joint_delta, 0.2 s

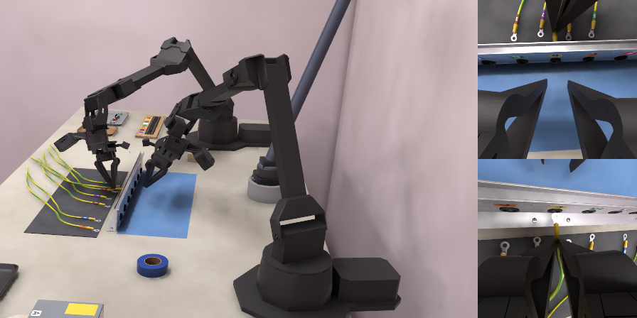R joints 47 47 57 23 71 47, 392 4 31, -20 33 -92, 14 94 31, 4. L joints 69 27 90 -25 52 -112, 301 22 45, 39 -10 -91, -26 -97 -1, 26. Camera 369 1347 563, -20 -93 -32, -98 18 8

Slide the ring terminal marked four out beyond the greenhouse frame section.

R500499502500498500496
